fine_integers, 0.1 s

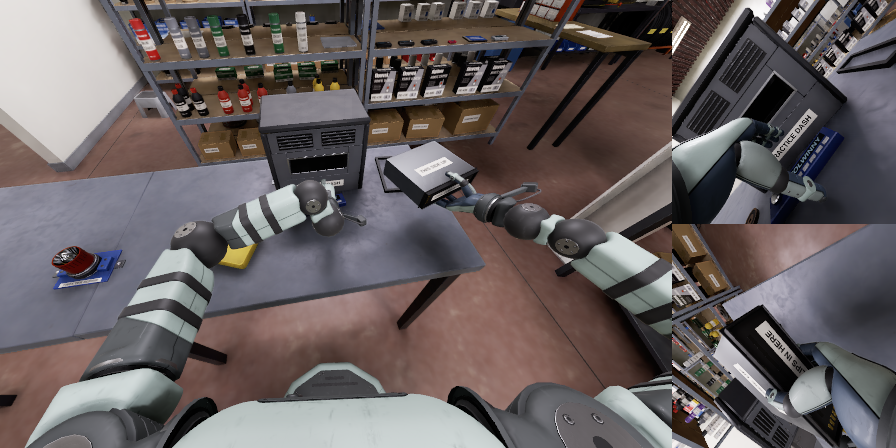R 567 -301 183, 85 44 29, 24 17 -96, 47, tips 13 25 103, 25 85 105, 4 85 105, -11 85 103. L 604 2 67, 43 3 -90, -90 -9 -44, 81, tips 22 6 105, 18 -90 104, 3 -91 105, -11 -90 102. Base. Camera 132 -6 567, 61 -2 -79, -4 -100 0
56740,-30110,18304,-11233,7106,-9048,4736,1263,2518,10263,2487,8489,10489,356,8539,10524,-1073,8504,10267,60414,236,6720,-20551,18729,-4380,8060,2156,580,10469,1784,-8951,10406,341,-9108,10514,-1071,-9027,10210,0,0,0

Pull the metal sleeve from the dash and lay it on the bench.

56738,-30027,18775,-11020,6978,-9104,3188,1659,5687,8580,2417,6701,10738,293,6742,10526,-1090,7185,10433,60323,281,6794,-20550,18725,-4405,4955,6352,-5918,7999,2188,-11653,8583,350,-11731,9458,-1321,-11024,9197,-4,-19,3
